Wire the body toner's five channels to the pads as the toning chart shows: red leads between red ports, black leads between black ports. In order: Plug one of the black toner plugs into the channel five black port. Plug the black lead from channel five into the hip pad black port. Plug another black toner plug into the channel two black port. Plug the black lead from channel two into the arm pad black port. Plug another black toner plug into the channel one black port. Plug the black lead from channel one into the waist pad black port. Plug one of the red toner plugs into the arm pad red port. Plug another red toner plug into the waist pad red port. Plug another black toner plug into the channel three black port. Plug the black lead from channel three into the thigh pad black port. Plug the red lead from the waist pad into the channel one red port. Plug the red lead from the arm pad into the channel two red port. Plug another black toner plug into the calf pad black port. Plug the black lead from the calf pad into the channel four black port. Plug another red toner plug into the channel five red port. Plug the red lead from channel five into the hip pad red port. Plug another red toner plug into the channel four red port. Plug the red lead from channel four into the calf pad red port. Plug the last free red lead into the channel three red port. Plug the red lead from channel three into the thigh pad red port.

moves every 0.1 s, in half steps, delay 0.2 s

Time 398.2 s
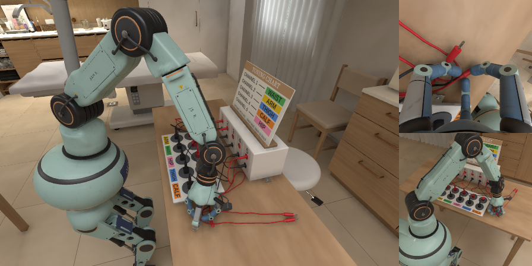C535 R497652342484594471405478479019t500484631i516509632m484509632e465520382

hold
hold
Rt500495503
Rt500495504
hold
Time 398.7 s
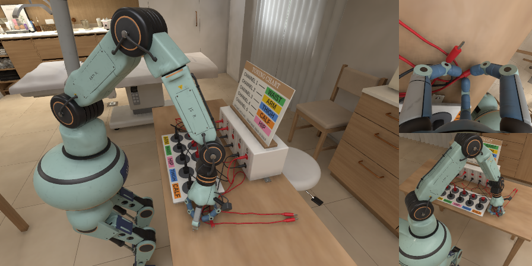C535 R497652342484594471405478479019t500483631i516509632m484509632e465520382

Rt500495504
Rt500495504
Ri501501501
Rt500494504
hold
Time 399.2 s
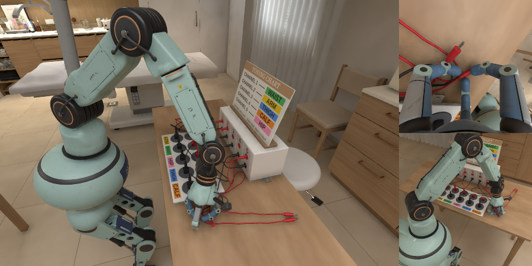C535 R497652341484594471405478479020t500483632i516509632m484509632e465520382

hold
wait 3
Rt500494503
hold
hold
Rt500494503
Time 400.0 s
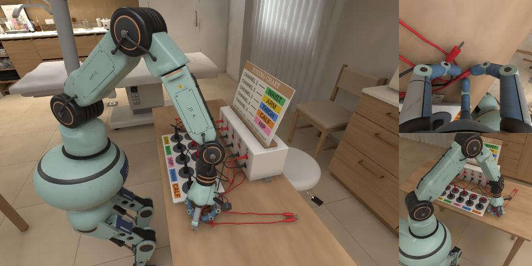C535 R497652341484594471405478479020t500482633i516509633m484509632e465520382

hold
Rt500493503
hold
hold
Rt500494504
hold
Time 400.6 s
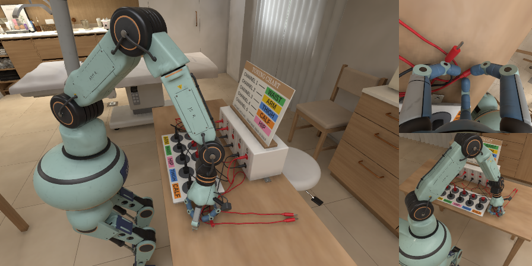C535 R497652341484594471405478479021t500482632i516509633m484509632e465520382

hold
hold
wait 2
Ri500500501
hold
hold
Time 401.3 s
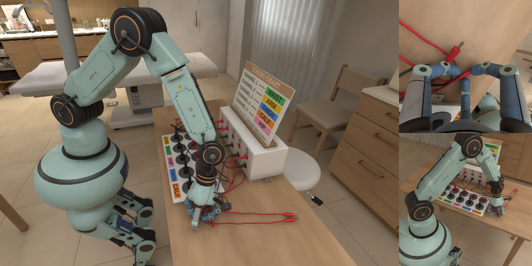C535 R497652341484594471405478479021t500482632i516509633m484509632e465520382

hold
Ri501500500
hold
hold
hold
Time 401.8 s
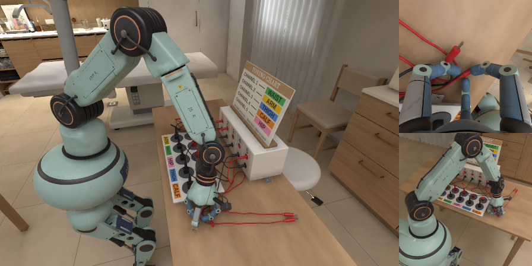C535 R497652341484594471405478479021t500482633i516509633m484509632e465520382

hold
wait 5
Ri499500500
hold
hold
R500504496
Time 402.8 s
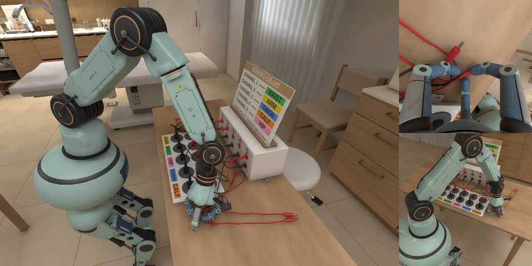C535 R497652341484594471405478479021t500482633i516509633m484509632e465520382

R500500496
R504500492500504504500
R506502488502508502500
R510504488502508502500t500497501
R514504489502506502500t500498501
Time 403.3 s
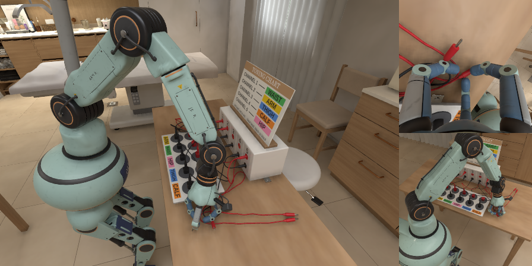C535 R497651340483595472404478482023t500478635i515509633m484509632e465520382

R512506492t500499500
hold
R498506500t500499500
R494506500t500499501
R494510500t500500501
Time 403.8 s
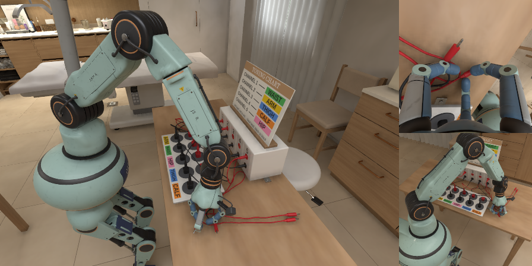C535 R499651339483595474404478484022t500479633i515509633m485510632e465522381

R496516500
Rt500501500
hold
Rt500500501
hold
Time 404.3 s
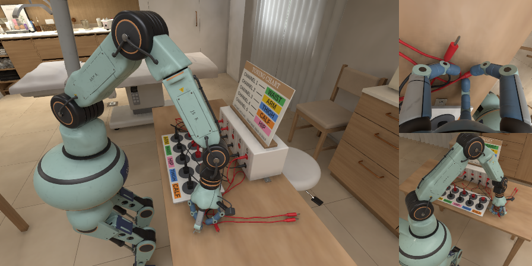C535 R499652339483595474404479484021t500481632i515509633m484509632e465522381

Rt500501501
R496498500
R494484500
R496456498
R500432498
R500448500t500500499
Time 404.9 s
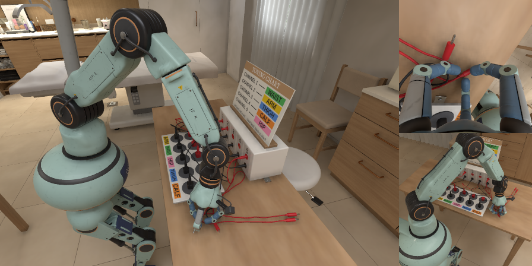C535 R498647339482595474404477484020t500482633i515509633m484509632e463519381

hold
hold
hold
hold
hold
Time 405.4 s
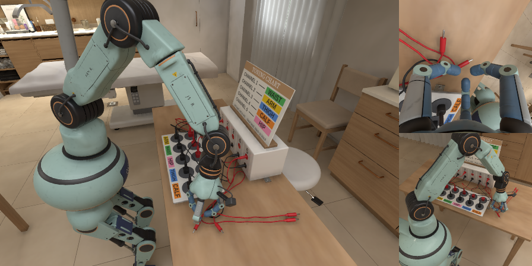C535 R498641339482595474404477484020t500482632i515509633m484509632e460515383

R504482494497496476500
R506464490496492450500
R504460488496492440500
R507464484496494440500
R511470486498496442500
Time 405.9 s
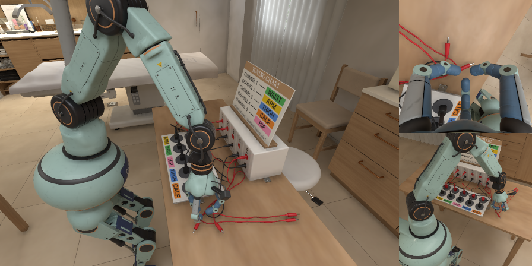C535 R501634336517594470403511480020t500482632i515509633m484509632e450506384

R510474488496496446500
R506480494491498464500
R502486498488504488500
R502492500488506500500
R500496500490508504500
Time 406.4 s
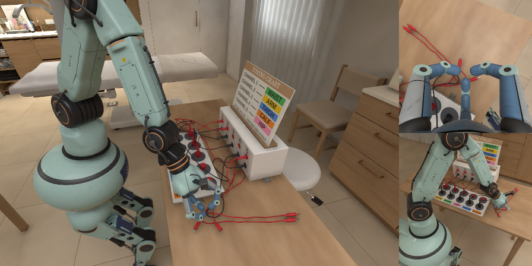C535 R503628334546582465411540477020t500482632i515509633m484509632e442501385

R498498500492508506500
R498498504494508508500
R498498506496508508500
R498500508496508508500
R498502508498510508500
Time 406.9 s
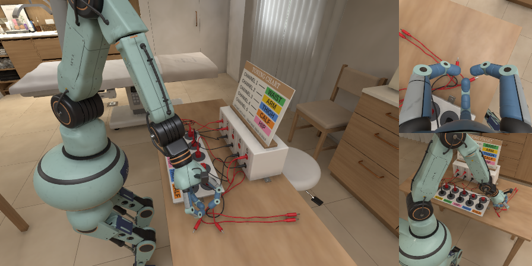C535 R503627335539581456408534481020t500482632i515509633m484509632e443500388

R496504510500510510500
R494506512500508512500
R491510514501508514500
R489514514503508516500
R487516514503506520500
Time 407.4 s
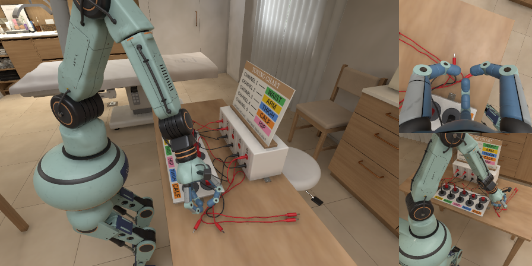C535 R501628338527584453404524488020t500482632i515509633m484509632e445501391

R487520516503508524500
R487524516505512528500
R491530516511516530500
R495532516515520533500
R499532516519522529500
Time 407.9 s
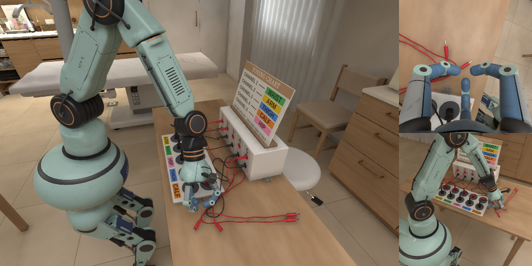C535 R498634342502590457400502499020t500482632i515509633m484509632e452506391

R503528514519522523500
R504518508513516517500
R502510504508508508500
hold
hold
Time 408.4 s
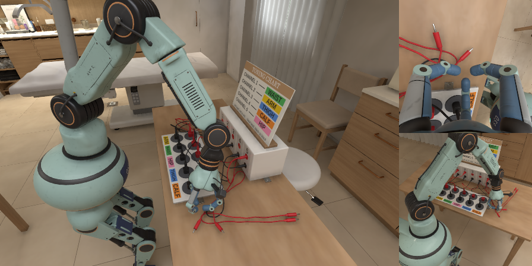C535 R497641345479593471403482513020t500482632i515509633m484509632e461515387

hold
hold
hold
R499514486500502500500
R497530472
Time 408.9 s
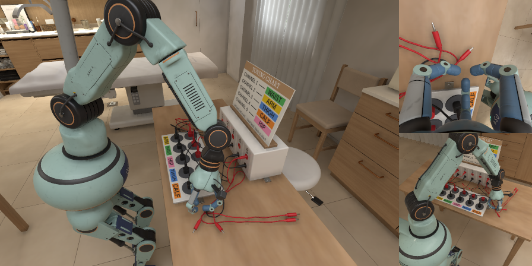C535 R497641345479593471403482513020t500482632i515509633m484509632e461515387

R497536472500502500500
R497534480
R499530486498502500500
R500528492
R500524496
